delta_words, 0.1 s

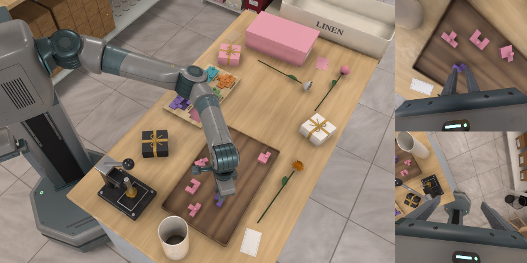R -453 740 363, 0 100 0, -89 0 -45, 128. L 77 1090 490, 0 100 0, -24 0 97, 24. Base. Camera 1142, 0 82 57, 100 0 0

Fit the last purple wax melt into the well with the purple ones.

R tipaway 0 L down 8 B500500500
